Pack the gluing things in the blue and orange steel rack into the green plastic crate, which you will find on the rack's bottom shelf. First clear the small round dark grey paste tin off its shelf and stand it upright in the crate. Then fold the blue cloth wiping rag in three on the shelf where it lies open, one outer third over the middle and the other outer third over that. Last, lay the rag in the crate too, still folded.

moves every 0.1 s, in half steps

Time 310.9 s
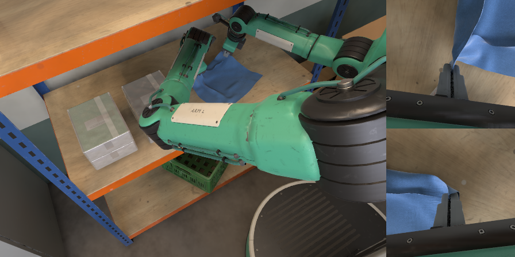C554 R520689480477592532547482586002e607641406 L479689448475593527556536425002e476624343

R500492500494532515500 L507492492501494498500
R500494500492534514500 L507492492501494498500e498496504
R502494501491534513500 L507494492500496500500
R500494500491534513500 L506494494500496500500
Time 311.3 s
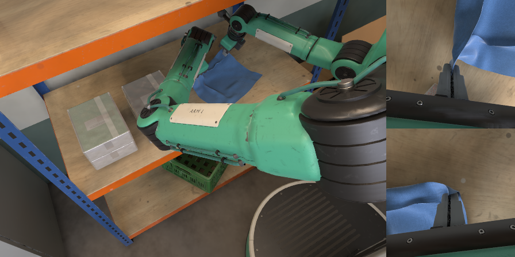C554 R519688481475591532568493573002e605642404 L480688447475593526559536428002e475623342

R500494500491534513500 L506494494500494500500
R500492500491532513500 L507494492500494500500
R502492501489532512500 L507494492501494498500
R500494500489534512500 L507494492
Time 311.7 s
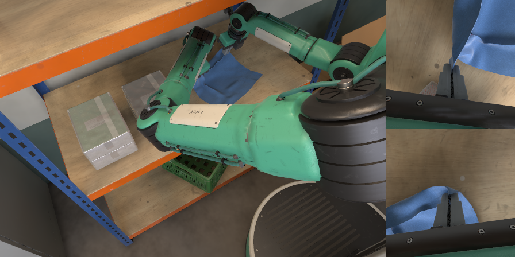C554 R519687481474592531584505554002e603642402 L481687445475593525562536430002e475624342

R500494500491534513500 L505496491498496499500
R500494500491534513500 L505496491498494499500
R500496500491534513500 L507494492500494500500
R499496502491534513500 L507494492500494500500
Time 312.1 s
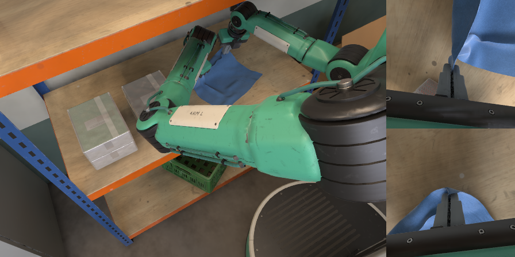C554 R519686481473591531593516534002e601642399 L482687444475594524564535432002e474624341

R502496501491534513500 L507496492
R500496500491534513500 L506496494501494498500
R500496500491534513500 L507496492501494498500
R500496500491532513500e495496502 L507496492500496500500
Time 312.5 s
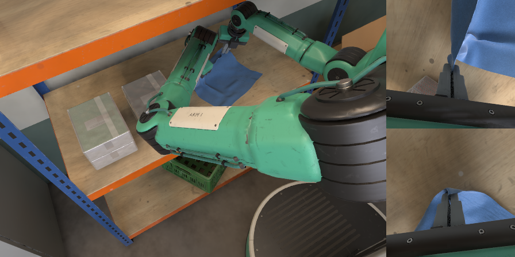C554 R518686482472591531596528505002e598642397 L483686442474594523568535435002e474625340

R502498501492528511500e503498511 L506496494500496500500
R502498501493524510500 L506498497500496500500
L504498497
R501496498498504504500
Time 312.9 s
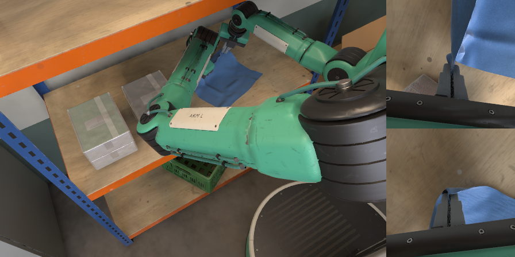C554 R518686482471591530593534488002e599642397 L484686442474594522569535436002e475625340

hold
hold
hold
hold
R513508498498494504500 L512508495504498505500
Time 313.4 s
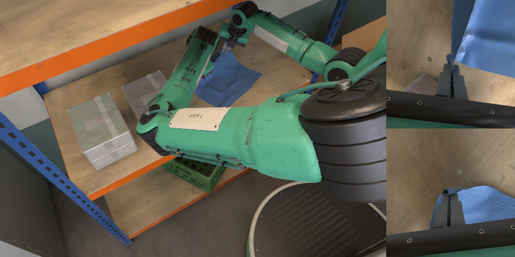C554 R518686482470591530593535487002e599642397 L483686442474594522569534436002e474625340

R521518495496486507500 L520516493510496507500
R528522490494482511500 L526520487510496510500
R526518485493482508500 L526518482509498509500
R527520480493482508500 L525520479510498507500
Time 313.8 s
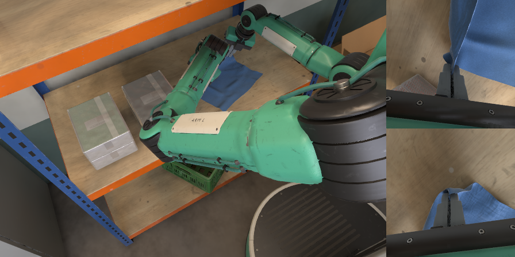C554 R523690480463590523592539497002e604647396 L488690439467590528568543440002e476629337

R522518480494484506500 L523520478508498507500
R523522483495486504500 L519522481508498507500
R521524486495486504500 L518524483507498508500
R518528487498486504500 L515526485507500508500
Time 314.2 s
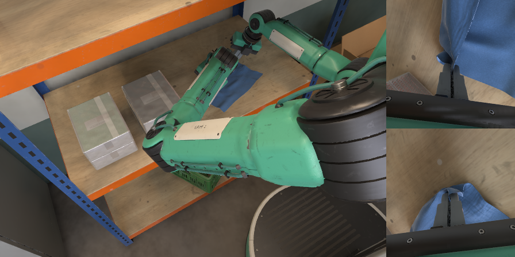C554 R527694477458589516591542505002e609650395 L491695436463587532567549444002e477633333

R512524491500488504500 L513524489505500507500
R507514495 L506514494
R504504497500498500500
hold
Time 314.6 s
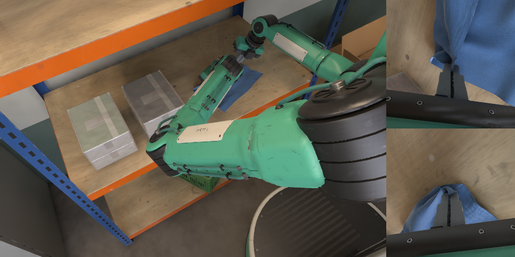C554 R529699475455588513589544511002e611651394 L493699434459585534565553445002e478635332

hold
R501498498500500500528 L501498498500500500528
hold
hold
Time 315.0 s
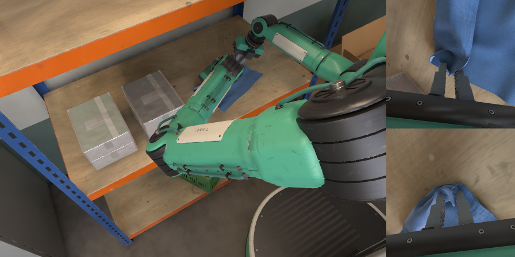C554 R529698475455588513589544511028e611651394 L493699434460585534565553445025e478635332

hold
hold
hold
R504498500 L504496497
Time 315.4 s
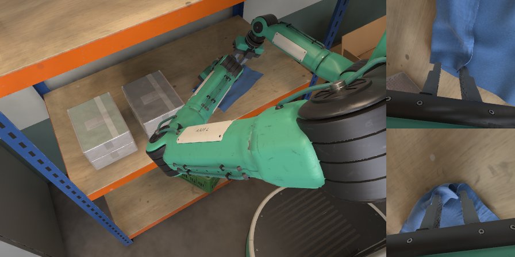C554 R529698475455588513589544511030e611651394 L493699434460585534565553445030e478635332

R520484502 L515484490
R533468502500500500504 L524470481500502500504
R532458495501496494500 L526460473493506496500e482486495
R524456486501494485505 L522458471487512491503
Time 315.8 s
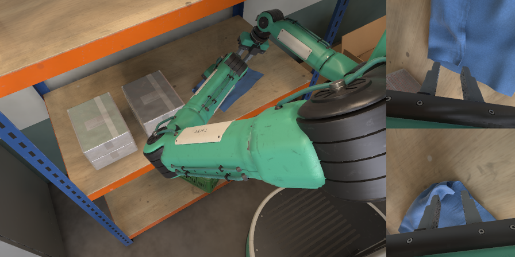C554 R534693475457589513590542512034e614653394 L497694430461586533564551443034e476634331

R521460477502490480500 L517460473480516487500
R520464472502488476500 L514464474476518485500
R522466469503488474500 L513466475475520484500
R521466466502488476504 L512466477476520485504
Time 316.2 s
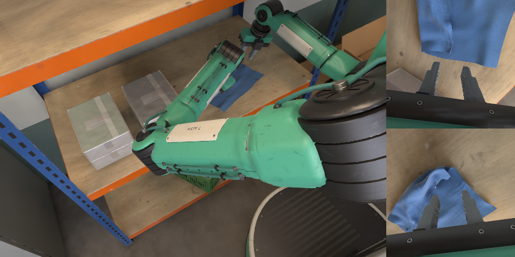C554 R537686470469594511594528519036e614653394 L500687425473593525561536430035e472629330

R520472468502490480500 L510470478480516487500
R517478473501492485500 L507476483483512489500
R511488483500496491500 L503488490
L502496496496502498500
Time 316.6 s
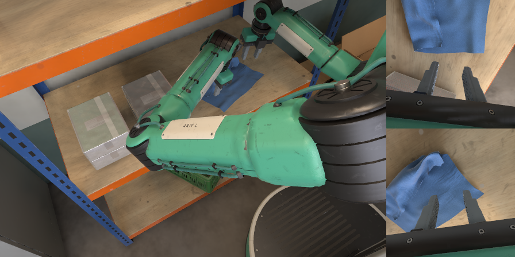C554 R541681464482598511596515526040e615653394 L502682422484598514555520419039e469626331

hold
hold
R503504495497504496500 L511502504498510499500
R507508490495508493497 L521508507495522497497
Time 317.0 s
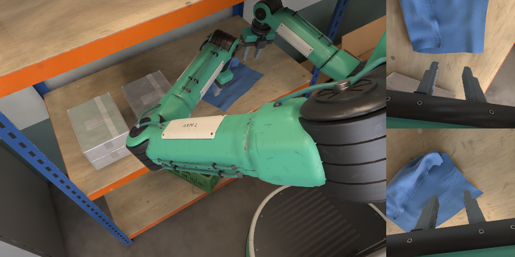C554 R541681464482598511596515525040e615653394 L502682422485598513555520419039e470626332

R511514488494510490500 L527514508491530495500
R511516488494512490500 L529516509489532494497
R509518487493514492500 L527518508490534493500
R510520490493514492497 L524520506490532493500
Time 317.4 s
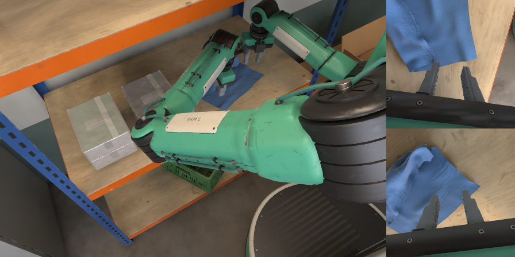C554 R543686461491599507598508515037e613652393 L508686424492599509533511406035e472626336

R509522491494512490500 L520522504489532494500
R507522492494512490500 L518524505489532494497
R504522493493512492500 L510524503491532495500
R503524495493512492497 L506524501494528494500
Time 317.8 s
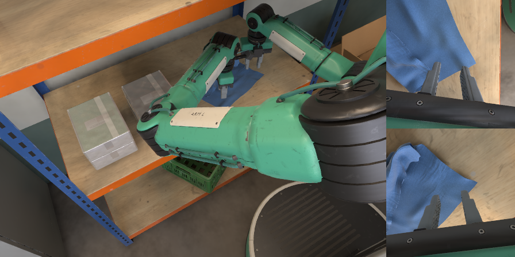C554 R544691460498600502600502506034e611652393 L511691425498600502510502401032e475626340

R504532497 L504530500496516495500
R503538499 L503538499
R503540499 L501538498
R503534499 L500534500502500501497
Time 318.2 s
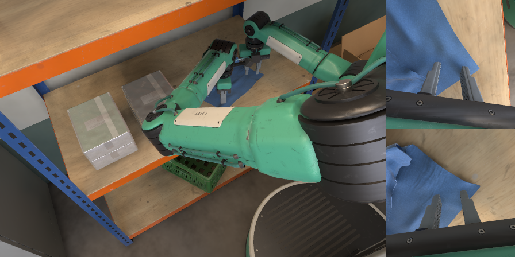C554 R544699460500600500600500503031e610651393 L512699425500600500503500400032e477628341

R501520498 L501520498
hold
R501498498500500500497 L501498498
hold
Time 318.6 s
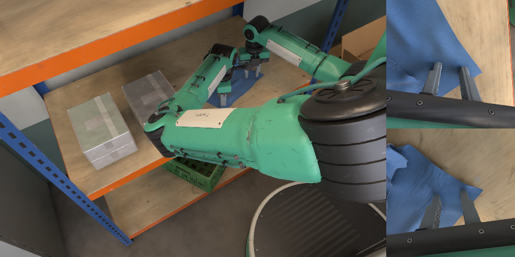C554 R544702460500600500600500503029e610651393 L512702425500600500503500400029e478629340

hold
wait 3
R503500499500500500503 L502500501
R503502499
R503502499500500500497 L501502498
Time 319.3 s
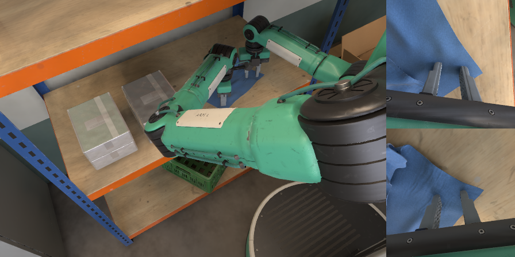C554 R544702460500600500600500503031e610651393 L512702425500600500503500400029e478629341

R501504498 L501502498
L501502498
R502502492500504500500 L497502496500502500500
R503502479500508500500 L491502488500508500500
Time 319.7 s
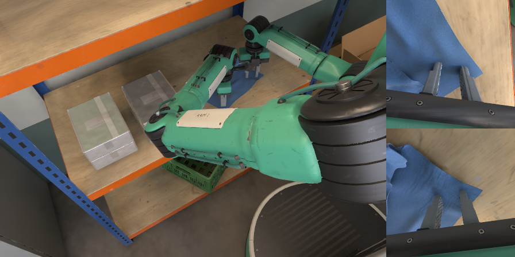C554 R544702459500600500600500502028e610652392 L512703425500600500502500400029e478629340

R503502465500512500500 L487502482499512502500
R501502460500514500503 L486502479500514500500
R500502462500514500500 L486502479500514500500
R500502462500514500500 L484502480500514500500
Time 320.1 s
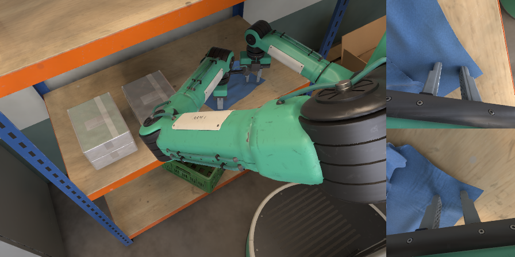C554 R544702452500600501600500492031e611655386 L509703421500600500493500400029e475628337

R500502462498514499497 L485502481500514500500
R500502462498514499500 L484502480500514500500
R502502462501514498500 L486502479500514500500
R501498498500500500500 L502498501500500500500
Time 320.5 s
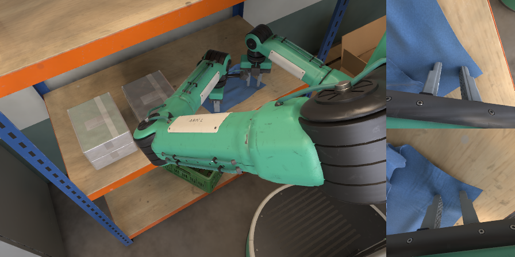C554 R544702447500600500599500485028e611656381 L506703419500600500486500401029e473627335

hold
R501500498
hold
R501500498500500500503
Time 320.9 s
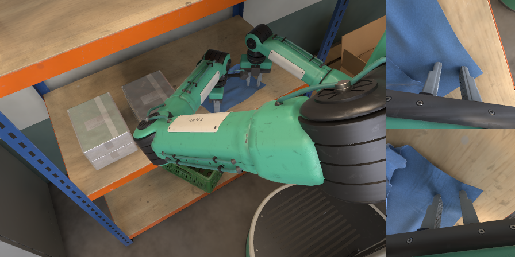C554 R544702447500600500599500485028e611656381 L506703419500600500486500401029e473627335

R501498498
hold
R499500497499500502497
hold
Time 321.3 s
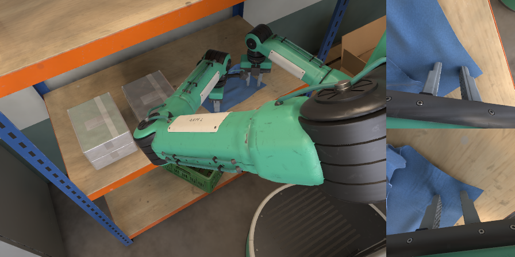C554 R544702447500600500599500485031e611656381 L506703419500600500486500401029e473627335

hold
R501494498500498500500
R498472504500494500500
R496450511500488500503
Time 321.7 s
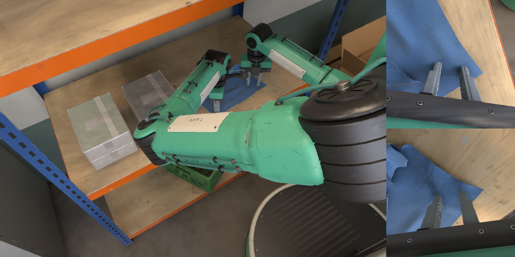C554 R544700447500600500599500487028e610656382 L506703419500600500486500401029e473627335

R494448519504480502500
R492460523508474502503
R491476520510470503500
R491480520512468502500
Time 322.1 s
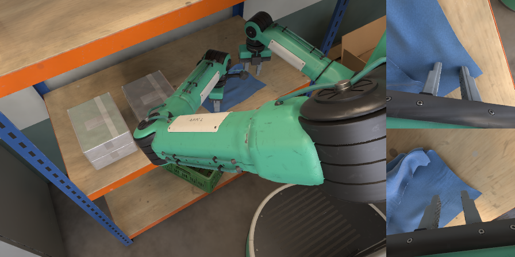C554 R542692451499600504600501502033e611654387 L506703419500600500486500401029e473627335

R492484523512466502500
R490486522511466504504
R489488524511468504500
R489486524512468502500
